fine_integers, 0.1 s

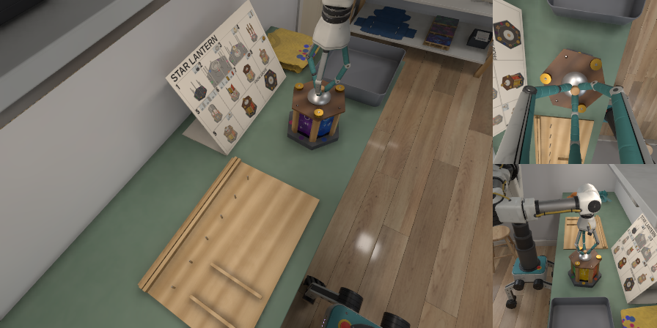R 456 -504 176, -1 0 -100, -91 41 1, 14, tips 0 -13 198, 12 7 199, -11 7 199. Base. Camera 312 67 706, 33 -41 -85, -86 -51 -8
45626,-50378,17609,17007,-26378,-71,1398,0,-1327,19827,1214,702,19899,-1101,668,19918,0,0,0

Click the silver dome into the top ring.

45620,-50340,17265,17013,-26391,-68,0,0,49,19359,-874,-403,18998,907,-501,18983,0,2,1
